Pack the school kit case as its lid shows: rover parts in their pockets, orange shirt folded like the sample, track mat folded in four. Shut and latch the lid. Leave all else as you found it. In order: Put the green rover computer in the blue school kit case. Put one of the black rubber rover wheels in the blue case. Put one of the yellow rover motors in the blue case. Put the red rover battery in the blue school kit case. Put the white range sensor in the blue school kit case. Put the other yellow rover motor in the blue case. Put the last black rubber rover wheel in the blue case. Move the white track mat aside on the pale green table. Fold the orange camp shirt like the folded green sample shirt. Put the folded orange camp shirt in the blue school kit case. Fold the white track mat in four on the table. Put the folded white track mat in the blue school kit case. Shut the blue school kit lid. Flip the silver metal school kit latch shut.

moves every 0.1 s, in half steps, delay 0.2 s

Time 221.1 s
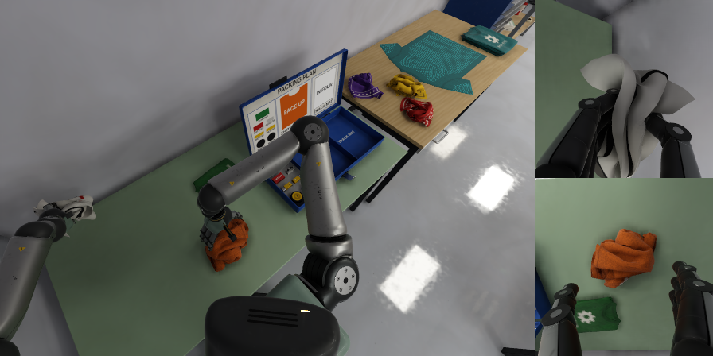C558 R466708328500600500426500432126t500425645i523574647m500574647r477574647e531613355 L318709338444570545457430557006t500519644i523503645m500496647r477498646e378637235

hold
hold
hold
hold
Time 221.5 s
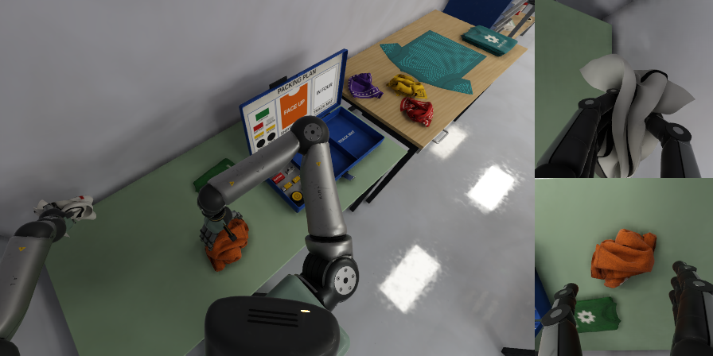C558 R466708328500600500426500432126t500425645i523574647m500574647r477574647e531613355 L318709338445570545457430557006t500519644i523503645m500496647r477498646e378637235

hold
L503498500
L503504500
L503508500
L501508498
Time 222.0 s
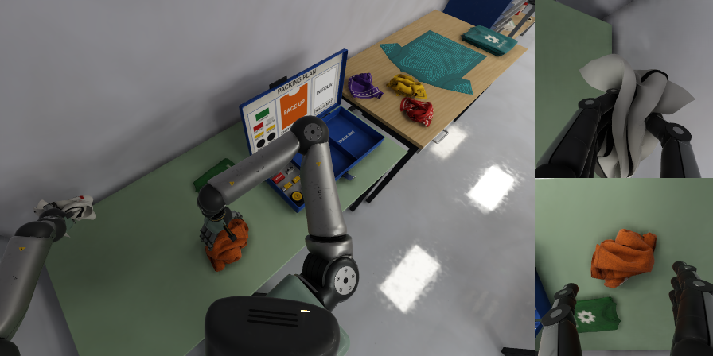C558 R466708328500600500426500432126t500425645i523574647m500574647r477574647e531613355 L318709338445570545457430557006t500519644i523503645m500496647r477498646e378637235

L501508498
L501508498501500498500
L501508498
L503508500
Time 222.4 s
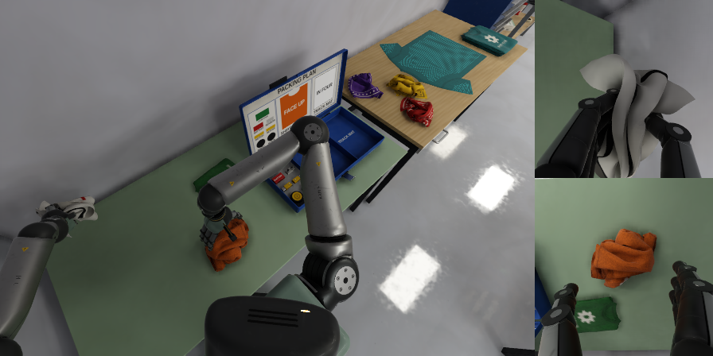C558 R466708328500600500426500432126t500425645i523574647m500574647r477574647e531613355 L318712338445570545457430557006t500519644i523503645m500496647r477498646e378638235

L503510500
L503510500
L501508498
L501508498498502499500
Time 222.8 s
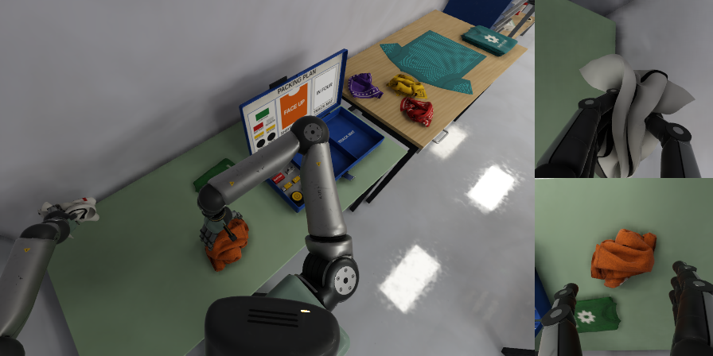C558 R466708328500600500426500432126t500425645i523574647m500574647r477574647e531613355 L318714338445570545457430557006t500519644i523503645m500496647r477498646e378640236

L501508498
L503508500
L503508500e504504511
L501510498
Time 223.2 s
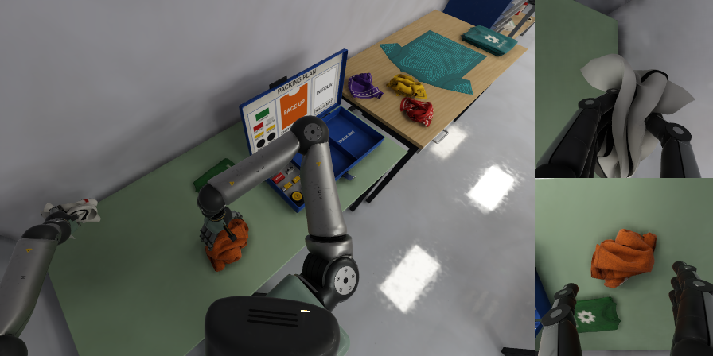C558 R466708328500600500426500432126t500425645i523574647m500574647r477574647e531613355 L318717338446571545457431558006t500519644i523503645m500496647r477498646e378641236

L502508501501500498500
L501508498
L501508498
L503510500
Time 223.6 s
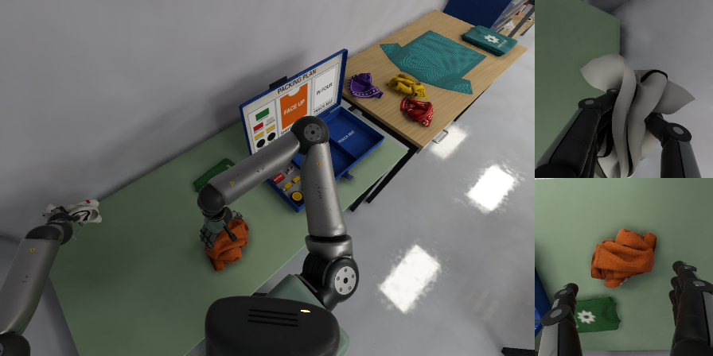C558 R466708328500600500426500432126t500425645i523574647m500574647r477574647e531613355 L318719339447571545456431557006t500519644i523503645m500496647r477498646e378642237

L503508500
L503508500
L501508498
L501508498501500498500
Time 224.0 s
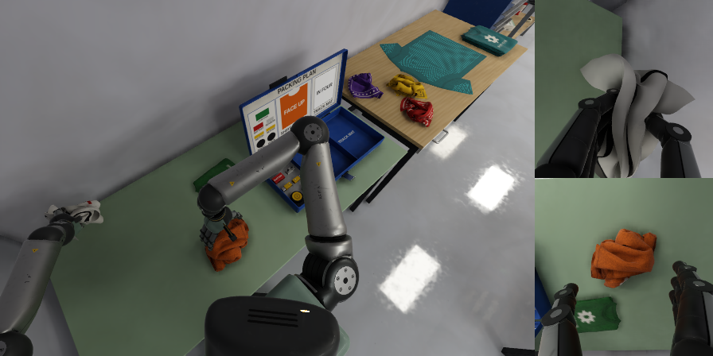C558 R466708328500600500426500432126t500425645i523574647m500574647r477574647e531613355 L318722339447571545456431557006t500519644i523503645m500496647r477498646e378643238

L501508498e498518509
L501510498e498522506
L501510498500500500500e500518507
L501508498e500516510
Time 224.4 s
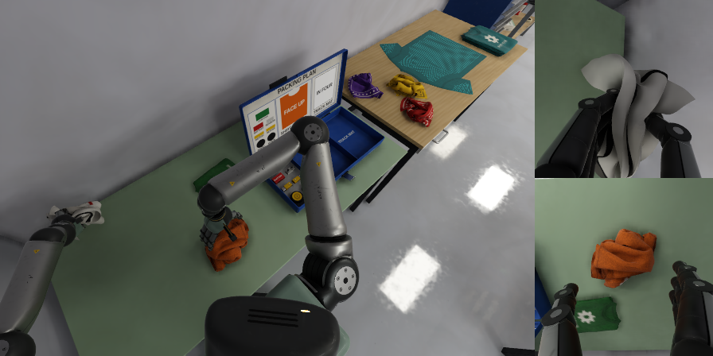C558 R466708328500600500426500432126t500425645i523574647m500574647r477574647e531613355 L318724339447572545456431557006t500519644i523503645m500496647r477498646e378646238

L503508500
L503508500
L503506500
L503508500
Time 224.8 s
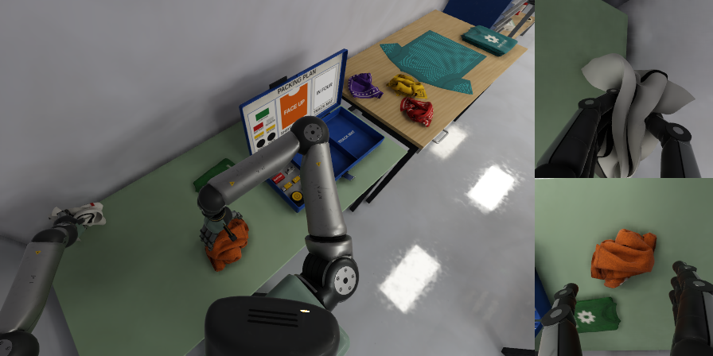C558 R466708328500600500426500432126t500425645i523574647m500574647r477574647e531613355 L317727339447572545455431557006t500519644i523503645m500496647r477498646e378648238

L501510498
L501510498500500497500
L501508498
L501508498
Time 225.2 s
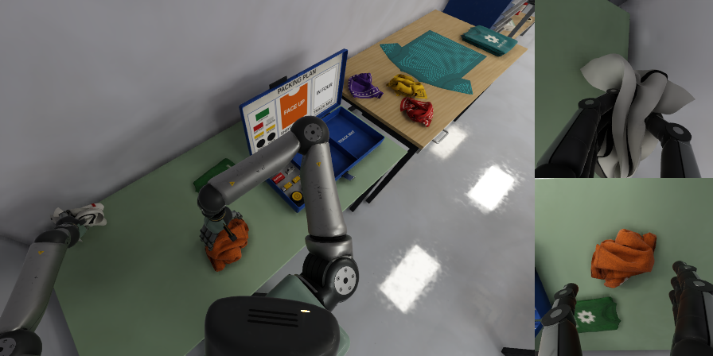C558 R466708328500600500426500432126t500425645i523574647m500574647r477574647e531613355 L317729339448573545455432558006t500519644i523503645m500496647r477498646e378649239

L501508498
L503508500
L503508500
L501510498
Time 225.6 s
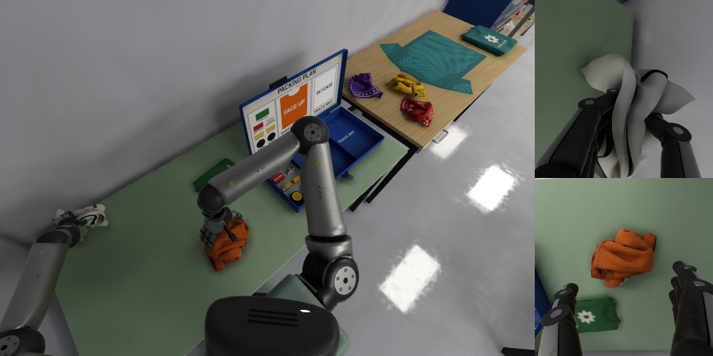C558 R466708328500600500426500432126t500425645i523574647m500574647r477574647e531613355 L317732339448573545455432558006t500519644i523503645m500496647r477498646e378651239

L501508498
L501508498500502500500
L501508498
L501508498501500498500
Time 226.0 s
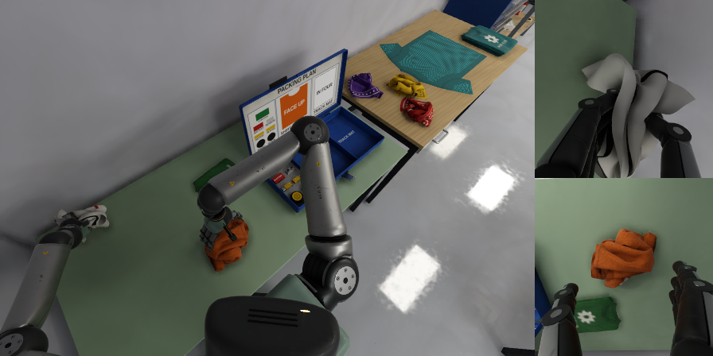C558 R466708328500600500426500432126t500425645i523574647m500574647r477574647e531613355 L317734339449573545455432558006t500519644i523503645m500496647r477498646e378652240

L502508501
L503508500
L503510500
L501508498500500500500
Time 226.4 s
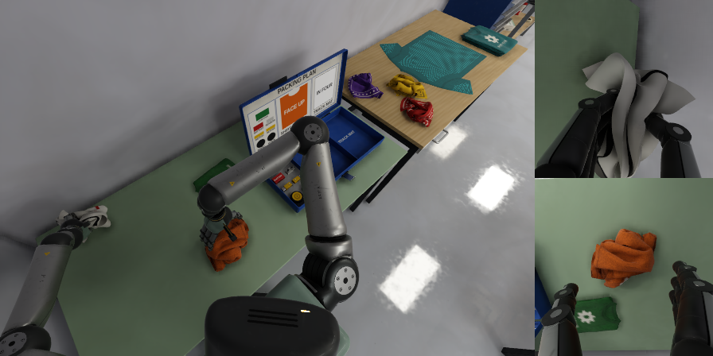C558 R466708328500600500426500432126t500425645i523574647m500574647r477574647e531613355 L317737340449573546454432558006t500519644i523503645m500496647r477498646e378654240

L501508498
L503508500
L503510500
L501508498500500497500
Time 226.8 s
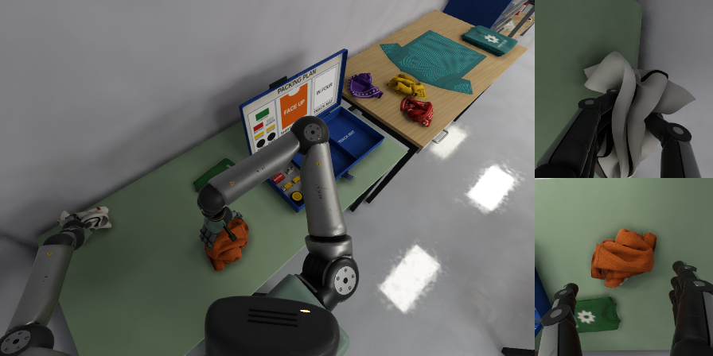C558 R466708328500600500426500432126t500425645i523574647m500574647r477574647e531613355 L317739340449573546454432558006t500519644i523503645m500496647r477498646e379655241

L501508498
L501508498
L501508498
hold
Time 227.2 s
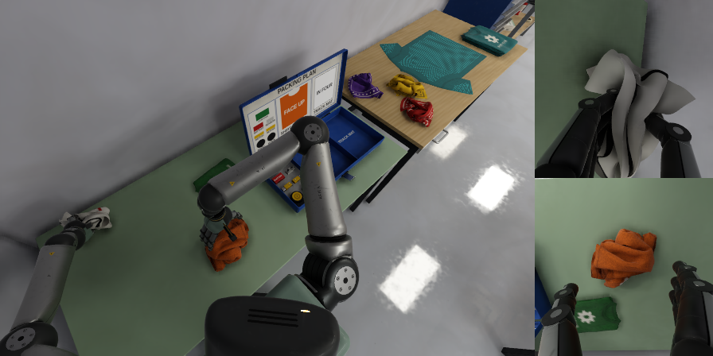C558 R466708328500600500426500432126t500425645i523574647m500574647r477574647e531613355 L317742340451574545453433558006t500519644i523503645m500496647r477498646e379657242

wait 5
L504496498
hold
L501496498
hold
hold
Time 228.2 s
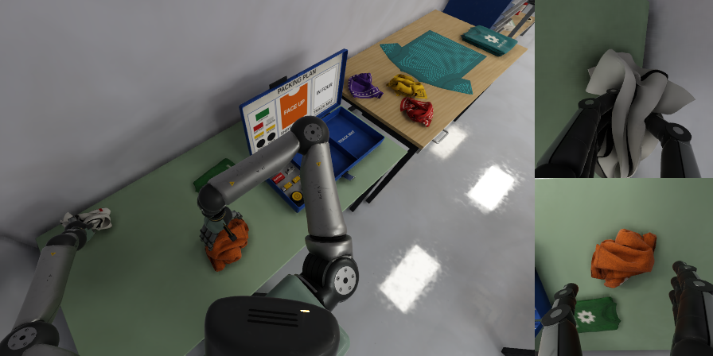C558 R466708328500600500426500432126t500425645i523574647m500574647r477574647e531613355 L317742340450574545453433558006t500519644i523503645m500496647r477498646e379657242

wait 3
Lt500481492i500507497m500513494r500508496
Lt500491497i500494501m500501498r500496500
Lt500511501i500472504m500478501r500481502
Lt500525501i500459502m500463500r500466502
Lt500529501m500466499r500462500
Lt500520500i500481499r500475499
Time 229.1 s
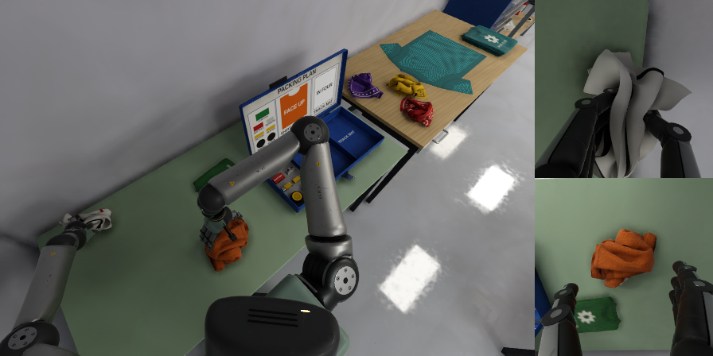C558 R466708328500600500426500432126t500425645i523574647m500574647r477574647e531613355 L317742340450574545453433558020t500522644i523488648m500484648r477487647e379657242

Lt500509500i500487499
Li500492499
Lt500501500
hold
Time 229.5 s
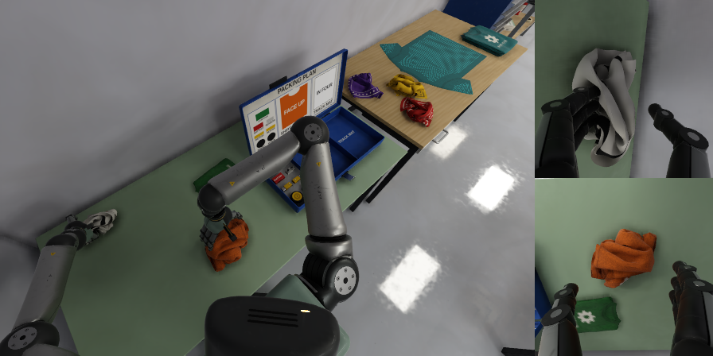C558 R466708328500600500426500432126t500425645i523574647m500574647r477574647e531613355 L317742340450574545453433558071t500545645i523459647m500457647r477456647e379657242

hold
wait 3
L505492496t500502500i500498500m500498500r500498500
L514470488t500504500i500497500m500496500r500497500
L524444478t500503500m500497500
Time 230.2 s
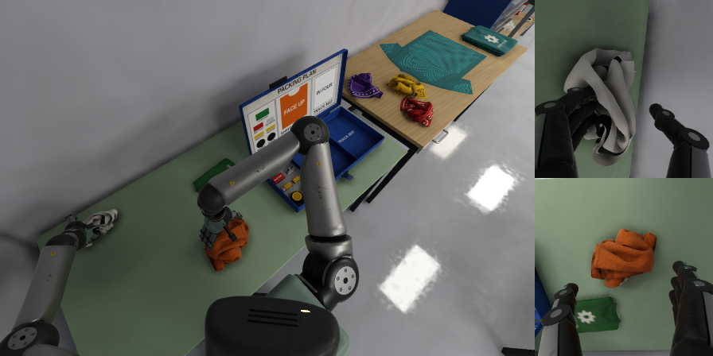C558 R466708328500600500426500432126t500425645i523574647m500574647r477574647e531613355 L317742340450574545453433558072t500546645i523456647m500456647r477456647e379657242

L531434473
L532432471
L531434473
L533438473497502500500t500502500i500498500m500498500r500498500e496460469
